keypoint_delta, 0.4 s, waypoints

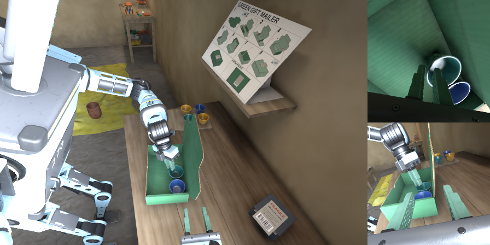R 76 615 220, -11 14 98, 99 0 11, 50. L -15 715 453, 24 95 -20, 76 -31 -57, 14. Base. Camera 1553, 4 69 72, 100 -6 0

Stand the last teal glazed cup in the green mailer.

R500500500 L494444535506497499493502505
